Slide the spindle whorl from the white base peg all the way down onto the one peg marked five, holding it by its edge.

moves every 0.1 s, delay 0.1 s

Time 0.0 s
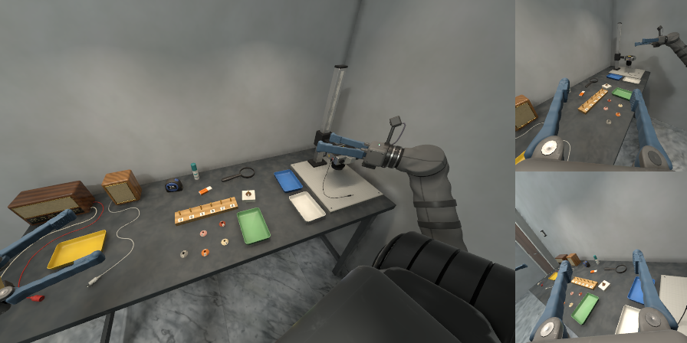C539 R558570381419507558558521579124e612618277 L410584306560507580578518440124e378604174

hold
R494503502498501498500
R484507505496503496500
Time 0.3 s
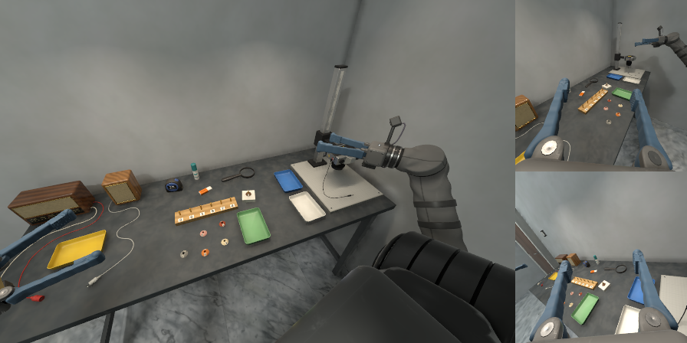C539 R558570381419507558558521579124e612618277 L410584306560507580578518440124e378604174

R471514508492505492500
R460520511489507489500
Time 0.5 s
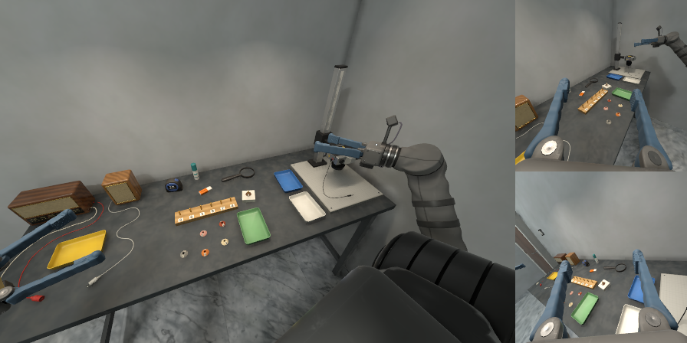C539 R555572382420510559560522577124e613617278 L410584306560507580578518440124e378604174

R451527514487509487500
R445532516485511485484
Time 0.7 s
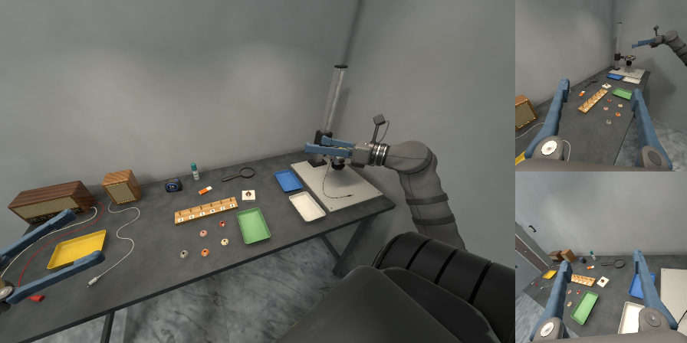C539 R549575384423519561564523574124e615615279 L410584306560507580578518440124e378604174

R442536516484512484500e513467546
R441538516483512483485e509460559
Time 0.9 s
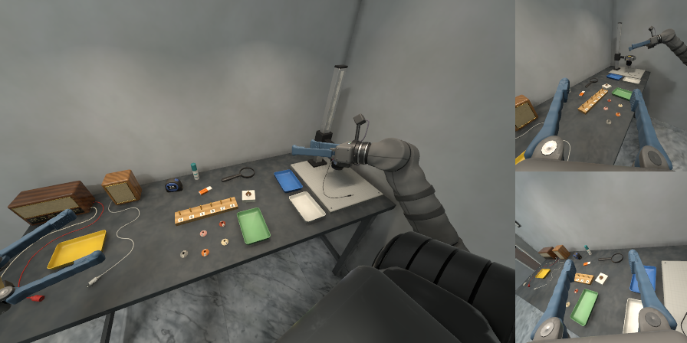C539 R537582387430533563571523566108e618608287 L410584306560507580578518440124e378604174

R444540515484512484500e504454566
R448540514485511484500e498447571
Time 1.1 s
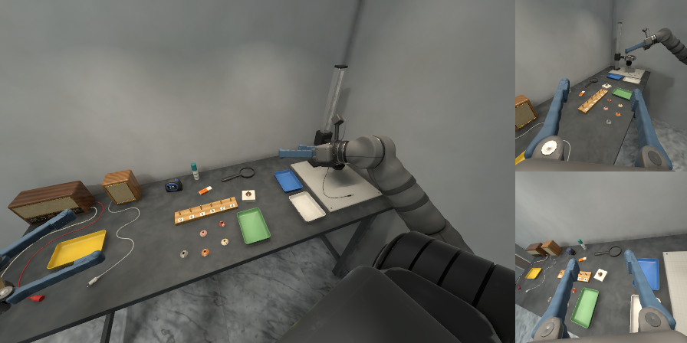C539 R528588389438545564577523560094e619602298 L410584306560507580578518440124e378604174

R453539513486511485486e491445570
R460538512486510486500e482453566
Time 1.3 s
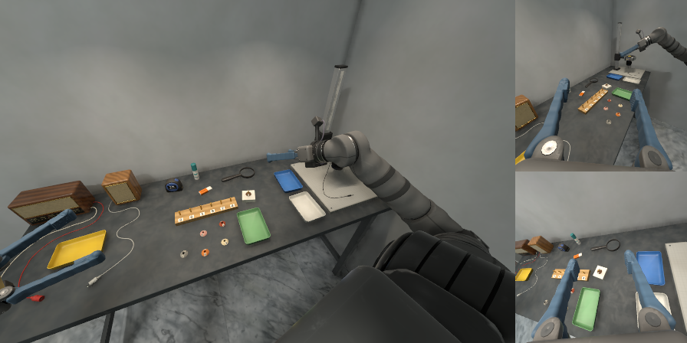C539 R521593391443553563581521555089e619598303 L410584306560507580578518440124e378604174

R466537511487510487500e469474558
R469537511487509487486e457494551
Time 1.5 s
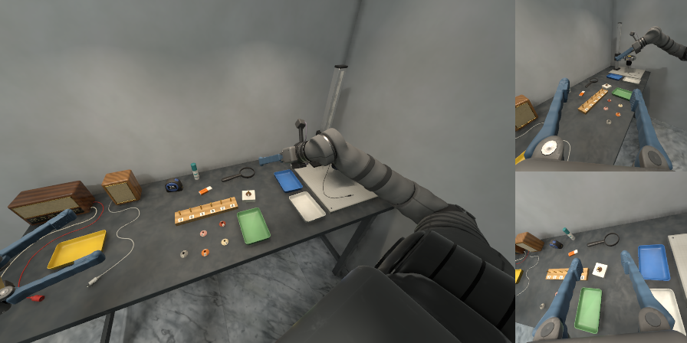C539 R515599393451562562585519549080e617590314 L410584306560507580578518440124e378604174

R467539510487509487500e449503547
R464540509487508487485e448493547
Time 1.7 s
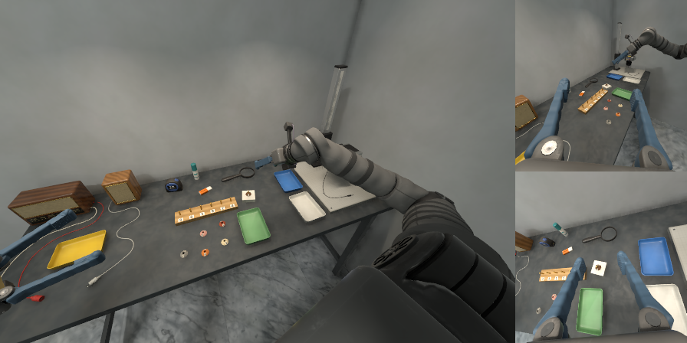C539 R509607395461571559590515541066e607588326 L410584306560507579578518440124e378604174

R464545508487508486500e449480547
R466549507486509485493e448475545
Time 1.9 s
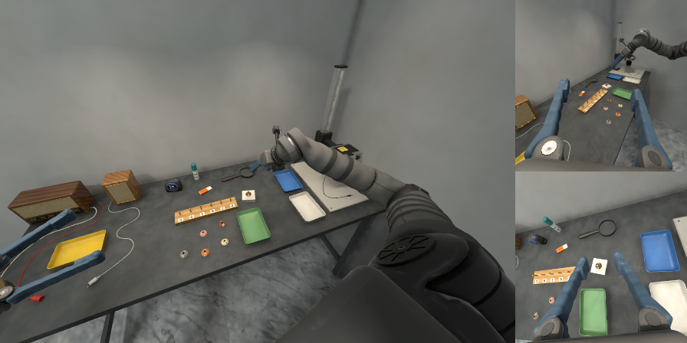C539 R503613396469578555592512536051e599586334 L410584306560507580578518440124e378604174

R471552507486510485500e447479539
R477552506486510486500e447488530
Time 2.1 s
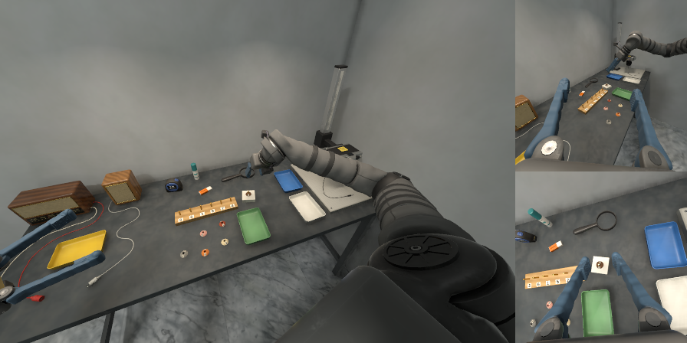C539 R497622398478584550595507531044e590583341 L410584306560507580578518440124e378604174

R483548504490507489500e458497520
R488543502494504493500e472504510
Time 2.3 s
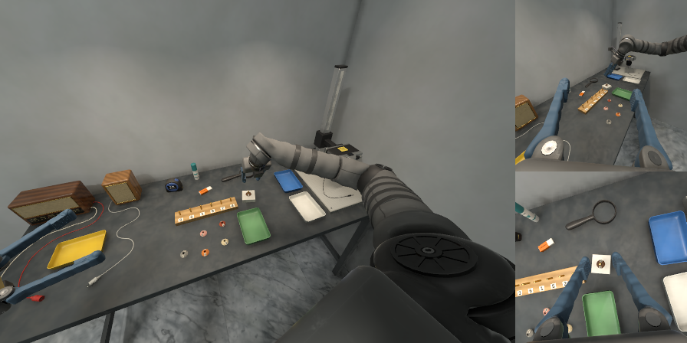C539 R494630399487588545597502525044e582582345 L410584306560507580578518440124e378604174

R493535501e486507503
R496526500e494507499
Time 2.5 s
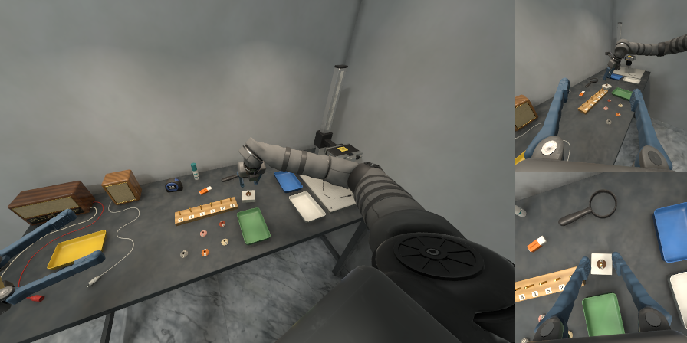C539 R493636399490590543597499524044e579582346 L410584306560507580578518440124e378604174

R498517500e498505499
hold
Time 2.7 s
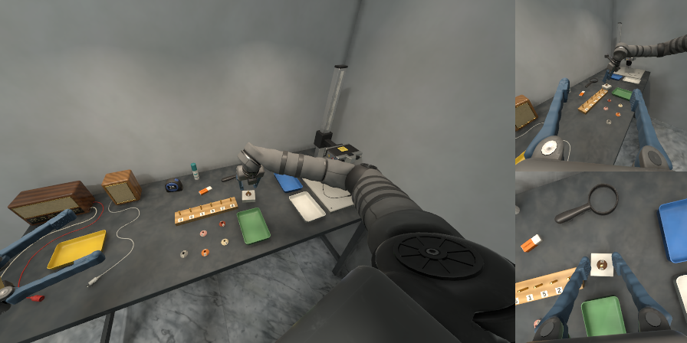C539 R493639399490590543597499524044e578583345 L410584306560507580578518440124e378604174

hold
R500501500
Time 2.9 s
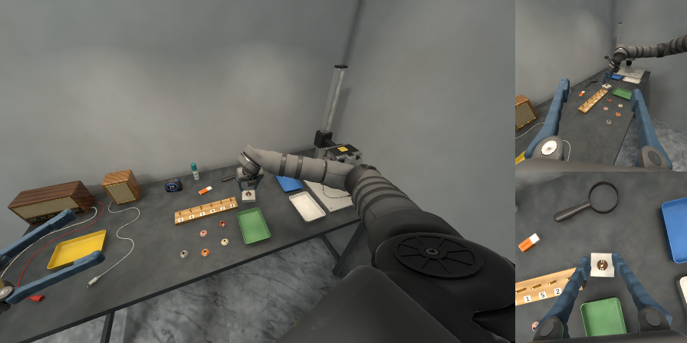C539 R492640399490590543597499524044e578584345 L410584306560507580578518440124e378604174

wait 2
R500501500500500500488
R500502500
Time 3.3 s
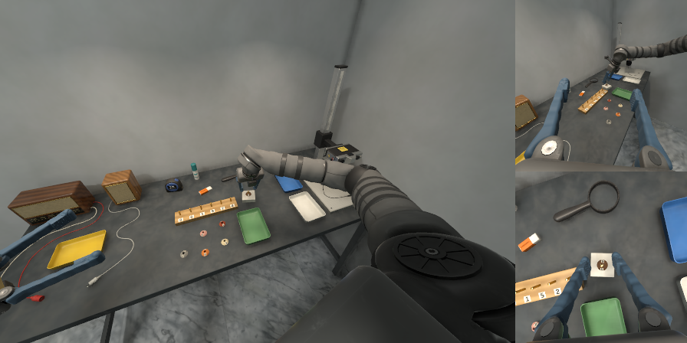C539 R492640399490590543597499524044e578584345 L410584306560507580578518440124e378604174

R499504501e500497501
R499506501e500495502
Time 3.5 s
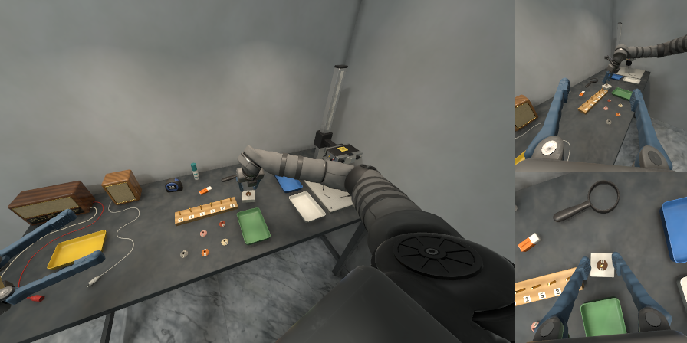C539 R492641399490590543597499524033e578584345 L410584306560507580578518440124e378604174

R499506501e501494502
R500507500499499500500e501495502
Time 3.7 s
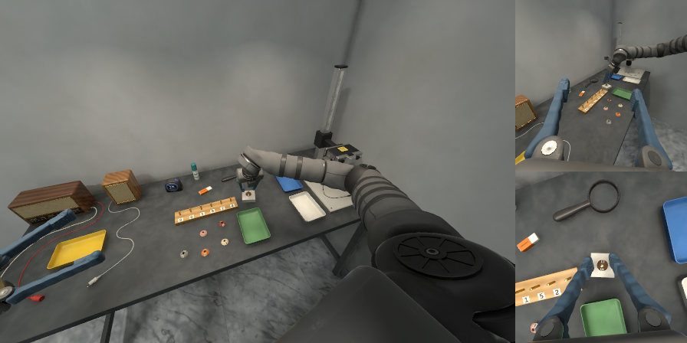C539 R492642399490590543597499524032e578583346 L410584306560507580578518440124e378604174

R500507500e501495501
R500507500e501495501
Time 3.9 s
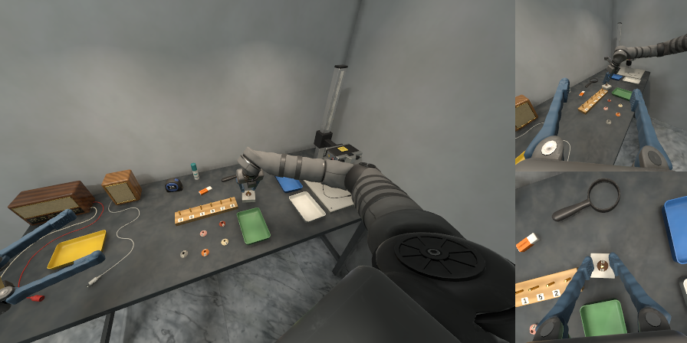C539 R492643399490590543597499524032e578582346 L410584306560507580578518440124e378604174

R500506500e501496501
R500506500e501498500
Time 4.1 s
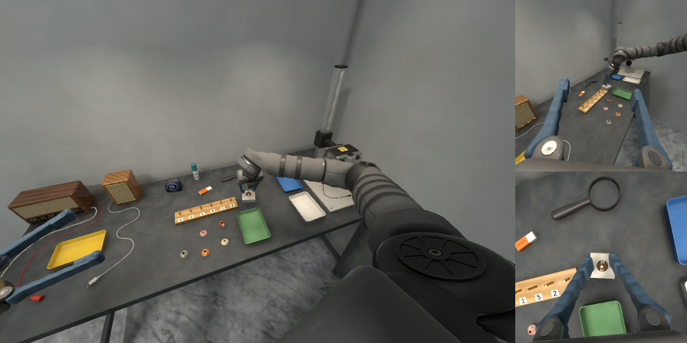C539 R492644399490590542597500525032e578582346 L410584306560507580578518440124e378604174

R500507500
R500507500
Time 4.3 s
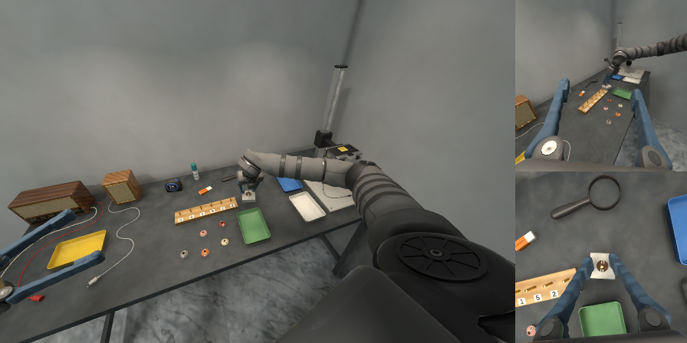C539 R492645399490590542597500525032e578581346 L410584306560507580578518440124e378604174

R500507500
R500507500
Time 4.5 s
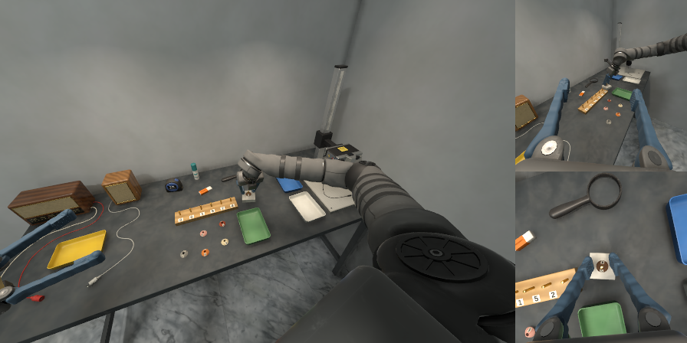C539 R492646399490590542597500525032e578581346 L410584306560507580578518440124e378604174

R500506500
R500506500
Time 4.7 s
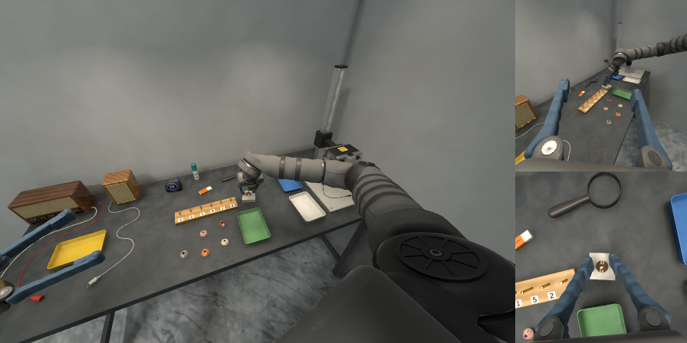C539 R492647399490590542597500525032e578582346 L410584306560507580578518440124e378604174

R500505500
R500505500
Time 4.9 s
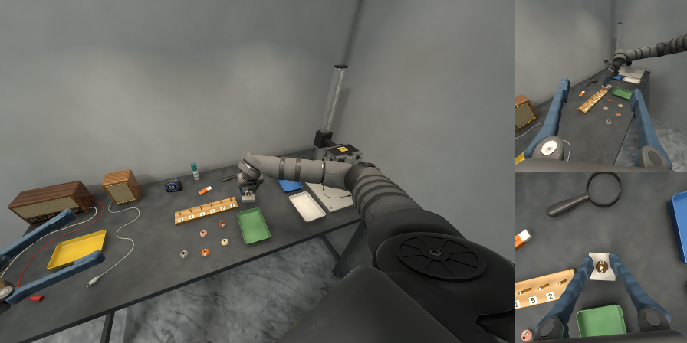C539 R492648399490590542597500525032e578582346 L410584306560507580578518440124e378604174

R500500500
hold
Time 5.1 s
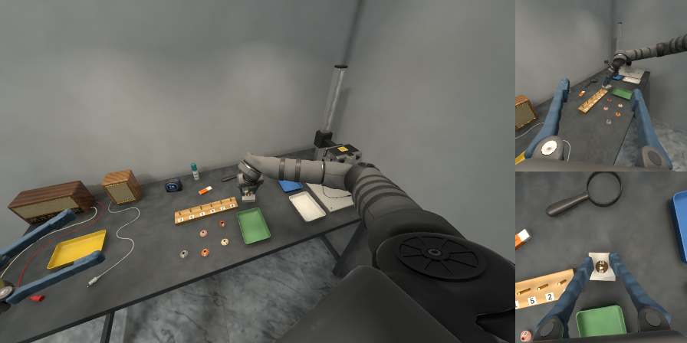C539 R492648399489590542597500525032e578583346 L410584306560507580578518440124e378604174

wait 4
R500500500500500500496
hold
hold
hold
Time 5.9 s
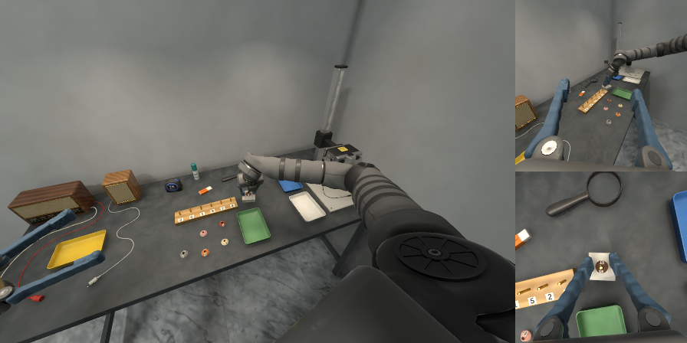C539 R492648399489590542597500525032e578582346 L410584306560507580578518440124e378604174

R500500500500500500493
hold
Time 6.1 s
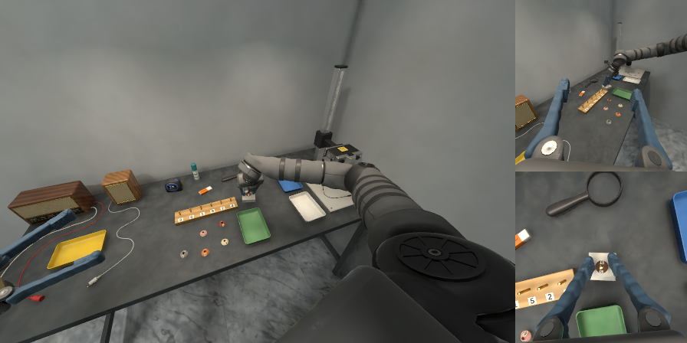C539 R492648399489590542597500525028e578582346 L410584306560507580578518440124e378604174

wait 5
R500498500
R500494500
